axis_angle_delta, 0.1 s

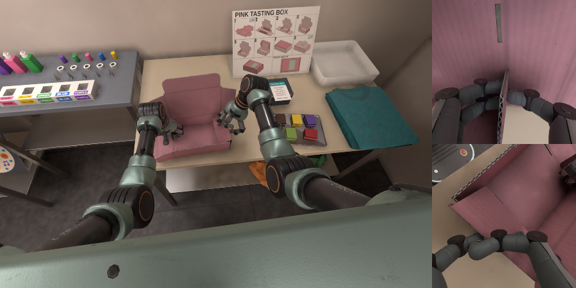R 569 -102 68, -1 39 -92, 59 74 31, 18, tips 0 -34 131, 12 -22 98, -12 24 152. L 600 120 10, 23 -12 -96, 4 99 -11, 0, tips 0 10 127, 12 -5 129, -12 -5 130. Base. Camera 112 -9 747, 49 -6 -87, -13 -99 0

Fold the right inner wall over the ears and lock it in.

right position: 0.2 0.1 -1.2; rotation: -0.14 -0.29 0.95 4.8; gripper: 0.1; thumb: 0.0 0.8 -0.1; index: 0.0 0.0 0.1; middle: 0.1 -2.1 -0.6
left position: -0.1 -0.1 -1.0; rotation: -0.31 0.93 -0.21 0.8; thumb: 0.0 -0.8 -0.3; index: 0.0 0.9 -0.5; middle: 0.0 0.8 -0.4
base: 0.0 0.0 0.0
